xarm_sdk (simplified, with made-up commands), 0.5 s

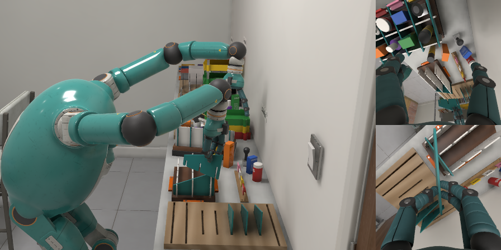R 510 -233 164, -6 14 -99, 55 83 8, 0, tips 0 -7 144, 12 9 146, -12 8 146. L 599 166 202, -8 -15 -98, 86 -51 1, 126, tips 0 75 145, 12 -74 147, -12 -74 146. Base. Camera 437 -1617 754, 0 94 -33, 100 1 2
right.set_servo_cartesian([509.9, -233.5, 163.8, 175.1, -7.5, 147.5])
right.set_gripper_position(0)
right.move_thumb(0.0, -6.5, 144.3)
right.move_index(11.5, 8.6, 146.2)
right.move_middle(-11.5, 8.4, 146.2)
left.set_servo_cartesian([598.7, 166.1, 202.3, 179.7, 10.1, 59.6])
left.set_gripper_position(850)
left.move_thumb(0.0, 75.4, 145.5)
left.move_index(11.5, -73.5, 146.5)
left.move_middle(-11.5, -74.2, 146.5)
base.move(0.0, 0.0, 0.0)

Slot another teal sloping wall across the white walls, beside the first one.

right.set_servo_cartesian([502.6, -166.4, 172.3, 174.8, -10.6, 167.9])
right.set_gripper_position(2)
right.move_thumb(0.0, 14.4, 132.4)
right.move_index(11.5, -9.0, 138.0)
right.move_middle(-11.5, -8.6, 138.1)
left.set_servo_cartesian([598.8, 166.3, 202.1, 179.7, 10.2, 59.6])
left.move_thumb(0.0, 75.4, 145.1)
left.move_index(11.5, -73.9, 146.4)
left.move_middle(-11.5, -74.1, 146.5)
base.move(-0.1, 0.0, 0.0)
